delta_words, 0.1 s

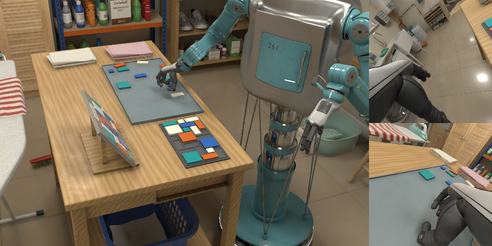R -59 888 1663, -22 95 -23, -70 1 71, 20, tips 17 22 107, 17 71 107, 6 43 74. L 434 776 1141, 1 100 2, 62 -3 78, 96, tips 15 12 123, 21 -106 124, 4 -106 125. Base. Camera 1782, 2 54 84, 100 -3 0

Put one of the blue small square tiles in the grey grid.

R right 9 down 6 away 58 tipaway 1 cw 12t500501500i500500500m500500500 L right 0 B500500500
